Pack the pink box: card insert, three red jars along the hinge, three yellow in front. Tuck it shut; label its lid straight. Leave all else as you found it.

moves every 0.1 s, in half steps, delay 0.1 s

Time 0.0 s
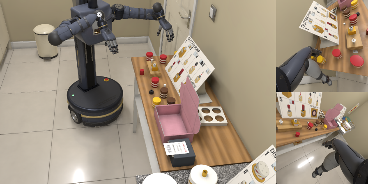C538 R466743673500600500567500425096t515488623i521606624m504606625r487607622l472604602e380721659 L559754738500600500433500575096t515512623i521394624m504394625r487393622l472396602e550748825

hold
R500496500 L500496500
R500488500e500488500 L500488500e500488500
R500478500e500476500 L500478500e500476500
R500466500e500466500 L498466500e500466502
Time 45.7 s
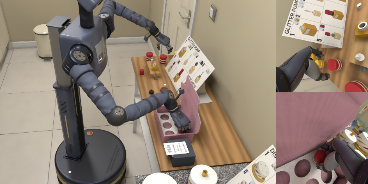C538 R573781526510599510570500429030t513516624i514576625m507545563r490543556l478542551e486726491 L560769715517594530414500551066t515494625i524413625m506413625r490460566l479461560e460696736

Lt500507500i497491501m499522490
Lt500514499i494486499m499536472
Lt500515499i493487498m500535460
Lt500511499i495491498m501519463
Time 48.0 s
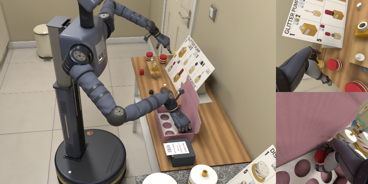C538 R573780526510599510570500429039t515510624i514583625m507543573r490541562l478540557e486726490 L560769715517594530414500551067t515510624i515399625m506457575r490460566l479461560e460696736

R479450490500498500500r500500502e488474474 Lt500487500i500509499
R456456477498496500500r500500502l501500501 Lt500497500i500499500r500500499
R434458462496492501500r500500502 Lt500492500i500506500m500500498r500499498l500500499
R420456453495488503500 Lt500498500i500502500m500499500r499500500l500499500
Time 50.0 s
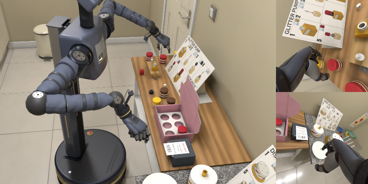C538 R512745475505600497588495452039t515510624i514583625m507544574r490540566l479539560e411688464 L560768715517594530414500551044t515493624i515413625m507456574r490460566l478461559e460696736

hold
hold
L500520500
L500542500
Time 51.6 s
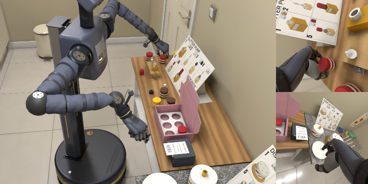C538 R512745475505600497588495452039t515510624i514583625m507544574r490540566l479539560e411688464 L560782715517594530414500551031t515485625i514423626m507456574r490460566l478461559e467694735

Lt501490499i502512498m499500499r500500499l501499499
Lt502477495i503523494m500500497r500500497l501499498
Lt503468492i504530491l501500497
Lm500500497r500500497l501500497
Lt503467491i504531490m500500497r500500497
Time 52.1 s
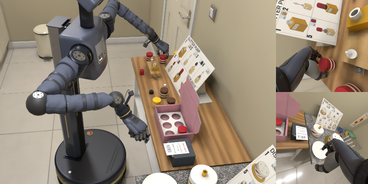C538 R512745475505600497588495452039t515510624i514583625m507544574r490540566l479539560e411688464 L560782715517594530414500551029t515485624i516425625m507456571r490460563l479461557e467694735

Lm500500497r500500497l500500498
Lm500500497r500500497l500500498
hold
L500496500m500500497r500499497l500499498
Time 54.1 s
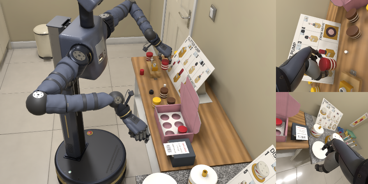C538 R512745475505600497588495452039t515510624i514583625m507544574r490540566l479539560e411687464 L557756655518594529414500552030t516484624i517424625m506455562r490457556l478458551e495691728

L498488390
L497492388
L498494390
L498494390498502500500e579490398
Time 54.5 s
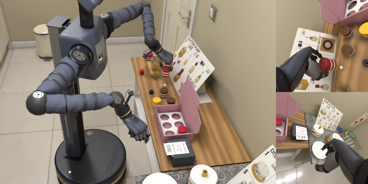C538 R512745475505600497588495452039t515510624i514583625m507544574r490540566l479539560e411687464 L557754628518594530415500552030t516484624i517424625m506455562r490457556l478458551e523687706

L500494389e570490392
L502496389500502500500e560496386
L502498389e550500384
L502500391e538506389
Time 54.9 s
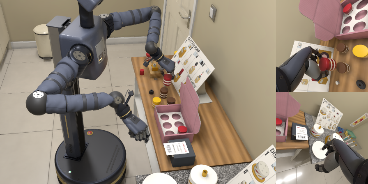C538 R512745475505600497588495452039t515510624i514583625m507544574r490540566l479539560e411687464 L557753608518594529415500553030t516484624i517425625m506455562r490457556l478458551e534686688

L502502391e529508391
L504502390e520508391
L506502390e513508393
L508506390e505512394
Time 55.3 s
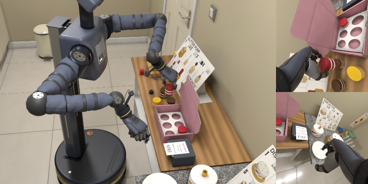C538 R512745475505600497588495452039t515510624i514583625m507544574r490540566l479539560e411688464 L559754584518594529415499553030t516484624i517425625m506455562r490457556l478458551e541688664

L510514391e497518398
L515516394e492518399
L519522395500502498500e483522399
L524528398e476534405
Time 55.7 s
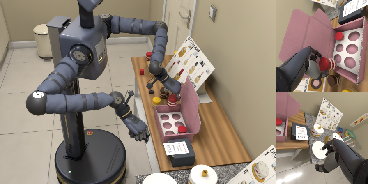C538 R512745475505600497588495452039t515510624i514583625m507544574r490540566l479539560e411687464 L562757561518594530415499553030t516484624i517425625m506455562r490457556l478458551e541691641

L529540409e472562422
L535548429498502498500e470580439
L532556460t504467491e474580467
L526552486e482562486
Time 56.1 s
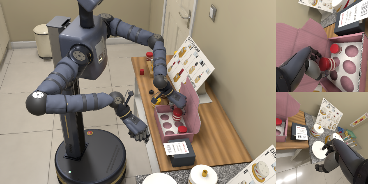C538 R512745475505600497588495452039t515510624i514583625m507544574r490540566l479539560e411687464 L568767542518594529416499554030t517484624i517425625m506455562r490457556l478458551e534706621

L514532499e490542500
L507512503e495526505
Le498510502
hold
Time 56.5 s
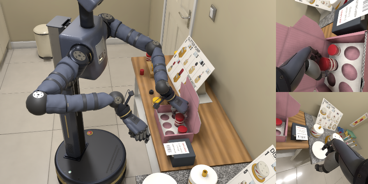C538 R512745475505600497588495452039t515510624i514583625m507544574r490540566l479539560e411687464 L570772542518594529416500554030t518484624i517425625m506455562r490457556l478458551e532712621

L500500502
R500500500
L500500502
L503502503
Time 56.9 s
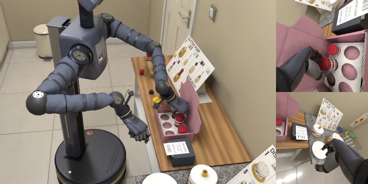C538 R512745475505600497588495452039t515510624i514583625m507544574r490540566l479539560e411687464 L570772542519594529416500554030t518484624i517425625m506455562r490457556l478458551e532712621

L505506505
L505510503
L502512502e496516499
L500518500e491528498
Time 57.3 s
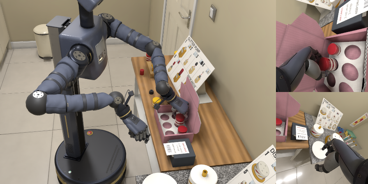C538 R512745475505600497588495452039t515510624i514583625m507544574r490540566l479539560e411687464 L571773543519594529416500554030t518484624i517425625m506455562r490457556l478458551e532713622

L498526500
L498530500t501467491
L500530502
L500520500
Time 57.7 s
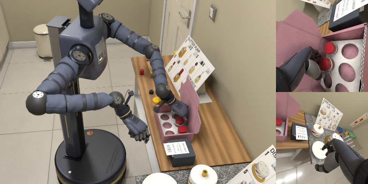C538 R512745475505600497588495452039t515510624i514583625m507544574r490540566l479539560e411687464 L571779543519594529416500554030t518484624i517425625m506455562r490457556l478458551e530718622

hold
hold
hold
Lt501483497i500516497
L500500502t501500500i500501500
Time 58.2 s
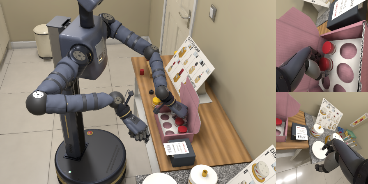C538 R512745475505600497588495452039t515510624i514583625m507544574r490540566l479539560e411687464 L571781543519594529416500554030t516484624i517424625m506455562r490457556l478458551e530719621

Lt500501500i500499500
Lt500502500i501498500
Lt500503500i501497500
Lt499506500i500494500m500501503r500501502l500501501
Lt499504500i499495500m500502507r500504503l500501504
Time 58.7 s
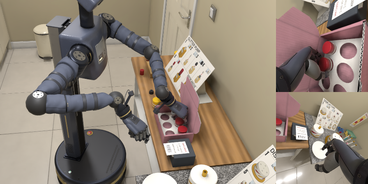C538 R512745475505600497588495452039t515510624i514583625m507544574r490540566l479539560e411687464 L571781543519594529416500554035t517487624i517421625m506455562r490457556l478458551e530719621

Lt499502500i499498500m500502507r500501505l500501503
L500488500t499499500i499500500m500501507r500501503l501501505
L500464500m500500505r500499505l501501504
L495450507t499503500i499496500l501501504
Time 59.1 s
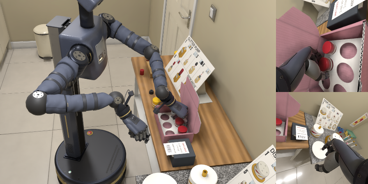C538 R512745475505600497588495452039t515510624i514583625m507544574r490540566l479539560e411687464 L571780543519594529416500554039t515491624i516417626m506457570r490459560l478460555e530719621

L489452523t500503500r500499503l500500502
L484464547m500500501r500500502l500500501
L476476575500498502500l500500501e529488575
L470488595r500501501
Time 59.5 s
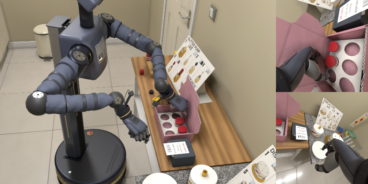C538 R512745475505600497588495452039t515510624i514583625m507544574r490540566l479539560e411687464 L569770547519594528416501554043t515493624i515413626m506457574r490459565l478461559e534716628

L470494603r500501501
L471496607
L471498607
L473500607e500496600
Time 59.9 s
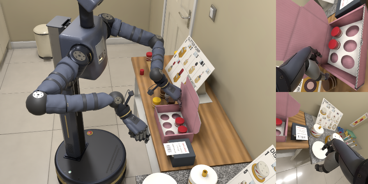C538 R512745475505600497588495452039t515510624i514583625m507544574r490540566l479539560e411687464 L563768568519594528416501554044t515494624i515413626m506457574r490460566l479461560e538715649

L473500607e494492600
L475500608e486492602
L475502608e478492603
L477500608502498502500e472490605
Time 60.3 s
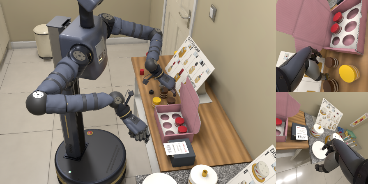C538 R512745475505600497588495452039t515510624i514583625m507544574r490540566l479539560e411687464 L557768591519594528416500554044t515494624i515413626m506457574r490460566l479461560e536714671

L479498607e466484602
L479500607e456480604
L479500607500498500500e446478605
L479498607e435472605
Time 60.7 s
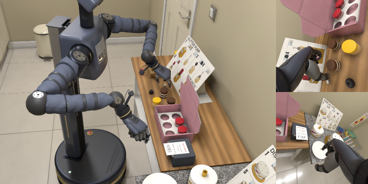C538 R512745475505600497588495452039t515510624i514583625m507544574r490540566l479539560e411687464 L552768614518594529415500553044t515494624i515413626m506457574r490460566l479461560e528711693

L481498607
L481498607
L481498607
L481498609
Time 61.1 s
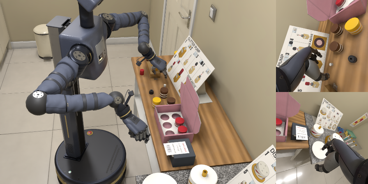C538 R512745475505600497588495452039t515510624i514583625m507544574r490540566l479539560e411687464 L547767637518594529415500553044t515494624i515413626m506457574r490460566l479461560e512705715

L483498608
L483498608500498500500
L483496606
L483498608
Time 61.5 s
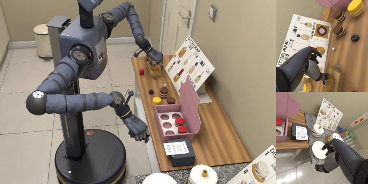C538 R512745475505600497588495452039t515510624i514583625m507544574r490540566l479539560e411687464 L543767660518594529415500552044t515494624i515413626m506457574r490460566l479461560e487696731

L485498608
L485498608e392458510
L485498608
L487498607500498500500
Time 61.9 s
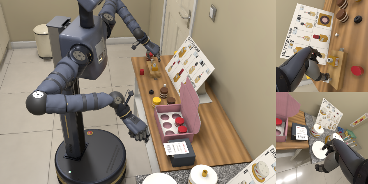C538 R512745475505600497588495452039t515510624i514583625m507544574r490540566l479539560e411687464 L539767683518594529415500552044t515494624i515413626m506457574r490460566l479461560e462685736

L487500607
L487502607
L487502607
L491504594
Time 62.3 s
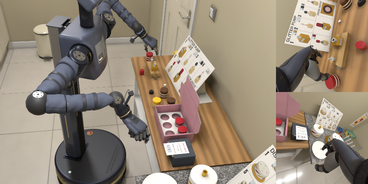C538 R512745475505600497588495452039t515510624i514583625m507544574r490540566l479539560e411687464 L536767706518594529414500551044t515494624i515413626m506457574r490460566l479461560e449675734

L494510571
L496512544
L499508521
hold
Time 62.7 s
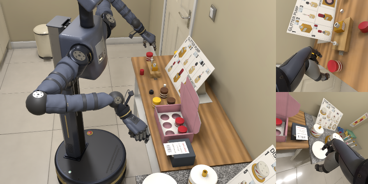C538 R512745475505600497588495452039t515510624i514583625m507544574r490540566l479539560e411687464 L534768721518594529414500551044t515494624i515413626m506457574r490460566l479461560e450667732

hold
hold
hold
L500522500
L500542500
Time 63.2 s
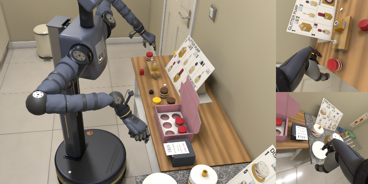C538 R512745475505600497588495452039t515510624i514583625m507544574r490540566l479539560e411687464 L534769722518594529414500551044t515494624i515413626m506457574r490460566l479461560e450667732

L502548502
L502542502
L500536500
L500528498
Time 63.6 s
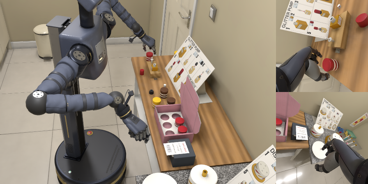C538 R512745475505600497588495452039t515510624i514583625m507544574r490540566l479539560e411687464 L534778722518594529414500551044t515494624i515413626m506457574r490460566l479461560e450677734

L500516500
hold
hold
Lt500496500i500504500
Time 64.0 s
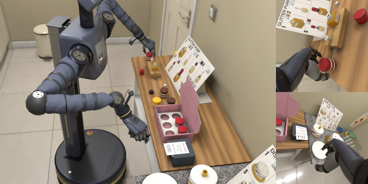C538 R512745475505600497588495452039t515510624i514583625m507544574r490540566l479539560e411687464 L534782722518594530414500551044t515494624i515413626m506457574r490460566l479461560e450681735

Lt500488500i500511500
Li500511500
Lt500490500i500512500
Lt500497499i501506499
Lt501485498i502517497m500500497r500500497l500500498
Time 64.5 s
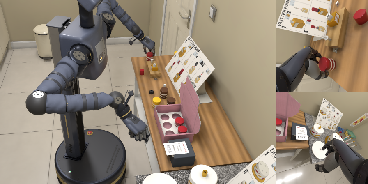C538 R512745475505600497588495452039t515510624i514583625m507544574r490540566l479539560e411687464 L534781722518594529414500551031t515485625i515422626m506457574r490460566l479461560e450681735

Lt502472494i503527493l501500497
Lt502469492i503528492m500500497r500500497
Lt503466491i504531491m500500497r500500497l501499497
L500500498i505532490m500500497r500500497
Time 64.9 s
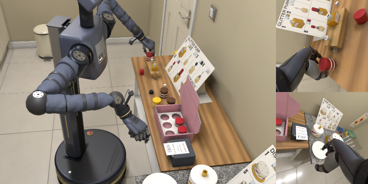C538 R512745475505600497588495452039t515510624i514583625m507544574r490540566l479539560e411687464 L534782722518594530414500551029t515484624i514424625m506457571r490460563l479461557e450681735

Lm500500497r500500497l500500498
Lm500500497r500500497l500500498
hold
Lm500500497r500499498l500499498
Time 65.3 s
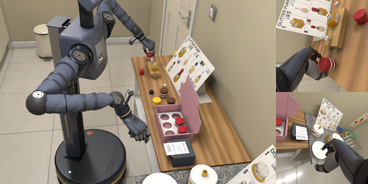C538 R512745475505600497588495452039t515510624i514583625m507544574r490540566l479539560e411687464 L534782722518594530414500551029t515484624i515424625m506457567r490460559l479460554e450681735

Le492508500
Le484516500
Lm500499498r499499499l500499498e482518500
L498500502e484518500
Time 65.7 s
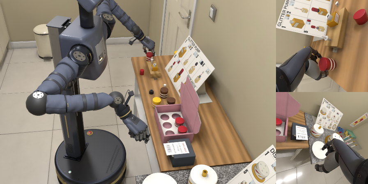C538 R512745475505600497588495452039t515510624i514583625m507544574r490540566l479539560e411688464 L534782722518594530414500551029t515484624i515424625m506457564r490459558l479459552e448683735

Le484520500
Re498504500 Lt502467491m500499500r500499499e480528501
L500492500e477520497
L500474498e481498496
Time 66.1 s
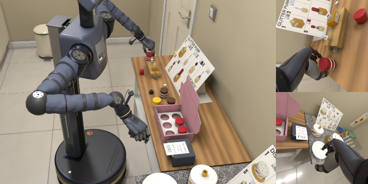C538 R512745475505600497588495452039t515510624i514583625m507544574r490540566l479539560e411687464 L534782722517594530414500551029t515484624i515424625m506455563r490458556l478458551e444687734

L502454498
L500436498
L499418494e479452490
L498402490e464456486
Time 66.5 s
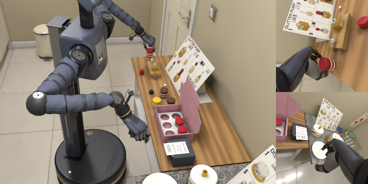C538 R512745475505600497588495452039t515510624i514583625m507544574r490540566l479539560e411688464 L534771722517594530414500551030t515484624i515424625m506455563r490458556l478458551e441683733

L495394485e459462483
L493392479e457470481
L494390473e461476482
L495392468e470482484
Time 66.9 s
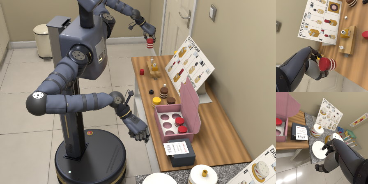C538 R512745475505600497588495452039t515510624i514583625m507544574r490540566l479539560e411688464 L533748718518594530414500551030t515484624i515424625m506455563r490458556l478458551e433675730

L496394464e479488488
L495398460e486490491
L494398456
L495400450
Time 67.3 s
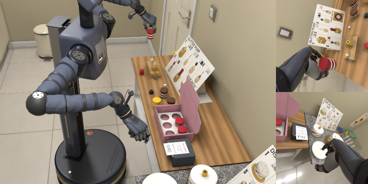C538 R512745475505600497588495452039t515510624i514583625m507544574r490540566l479539560e411688464 L532725710518594530414500551030t515484624i515424625m506455563r490458556l478458551e427671727

L497404443
L500410438
L501414432
L501418424500502500500
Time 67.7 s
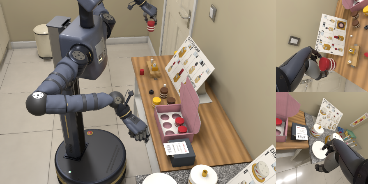C538 R512745475505600497588495452039t515510624i514583625m507544574r490540566l479539560e411688464 L532703696518594530414500551030t515484624i515424625m506455563r490458556l478458551e431667727

L502424418
L506434410
L509444404e579450496
L512456399e571430480
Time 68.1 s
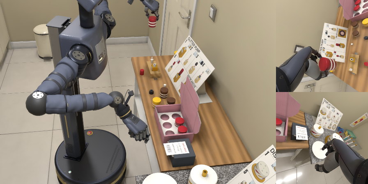C538 R512745475505600497588495452039t515510624i514583625m507544574r490540566l479539560e411688464 L532690680518594530414499552030t515484624i515424625m506455563r490458556l478458551e442662729

L514468396e561412460
L517480392e550398441
L518492387498502498500
L520508387e564416428
